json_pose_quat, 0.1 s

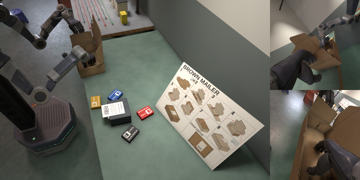R 507 -91 17, 1 0 -100, 35 94 0, 68, tips 15 6 125, 21 89 125, 4 89 125, -12 91 122, -28 91 108. L 492 168 104, 20 -51 -84, -30 78 -55, 48, tips 15 -15 124, 21 -79 125, 4 -78 125, -12 -79 122, -27 -81 109. Base. Camera 517 -1041 838, 21 61 -77, 94 -33 0
{"right": {"position": [0.507, -0.091, 0.017], "rotation": [0.005, 0.179, 0.984, -0.001], "gripper": 0.068, "thumb": [0.015, 0.006, 0.125], "index": [0.021, 0.089, 0.125], "middle": [0.004, 0.089, 0.125], "ring": [-0.012, 0.091, 0.122], "little": [-0.028, 0.091, 0.108]}, "left": {"position": [0.492, 0.168, 0.104], "rotation": [0.053, -0.175, 0.943, -0.280], "gripper": 0.048, "thumb": [0.015, -0.015, 0.124], "index": [0.021, -0.079, 0.125], "middle": [0.004, -0.078, 0.125], "ring": [-0.012, -0.079, 0.122], "little": [-0.027, -0.081, 0.109]}, "base": [0.000, 0.000, 0.000]}

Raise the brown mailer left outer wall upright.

{"right": {"position": [0.506, -0.093, 0.007], "rotation": [0.000, 0.179, 0.984, -0.012], "gripper": 0.071, "thumb": [0.015, 0.005, 0.125], "index": [0.021, 0.090, 0.126], "middle": [0.004, 0.090, 0.126], "little": [-0.028, 0.093, 0.108]}, "left": {"position": [0.501, 0.137, 0.112], "rotation": [0.039, -0.111, 0.950, -0.290], "gripper": 0.055, "thumb": [0.015, -0.012, 0.124], "index": [0.021, -0.081, 0.125], "middle": [0.004, -0.082, 0.125], "ring": [-0.012, -0.082, 0.122], "little": [-0.027, -0.084, 0.109]}}
